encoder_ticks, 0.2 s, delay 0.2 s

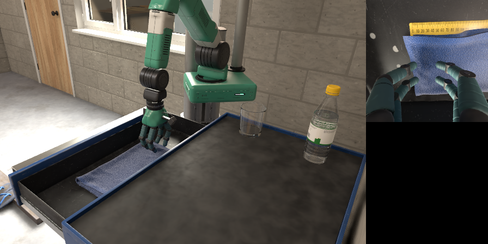R joints 43 40 127 0 13 3, 343 -260 31, 0 0 -100, 70 -71 0, 37, tips 18 -27 146, 18 26 146, -18 26 146, -18 -27 146. Torso joints 839. Camera 1226 -297 572, -88 13 -45, 14 99 2
2533,2500,3491,2051,2201,2077,37,18,-27,146,18,26,146,-18,26,146,-18,-27,146,839

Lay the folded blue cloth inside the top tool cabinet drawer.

2534,2455,3486,2050,2251,2077,36,18,-27,147,18,27,147,-18,26,146,-18,-26,146,839
